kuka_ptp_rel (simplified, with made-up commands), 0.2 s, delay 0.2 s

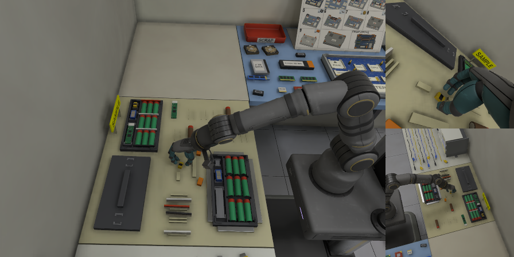R joints -7 20 -4 99 -25 29 41, 573 2 829, 0 0 -100, 94 -33 0, 24, tips 13 21 105, 20 58 105, 6 57 105. Torso joints 382. Base. Camera 566 480 1558, -3 -64 -76, -100 0 4

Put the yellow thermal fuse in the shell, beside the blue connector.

PTP_REL {A1 -0.01, A2 0.08, A3 -0.04, A4 0.02, A5 -0.03, A6 -0.11, A7 0.03}
GRIP(24.2)
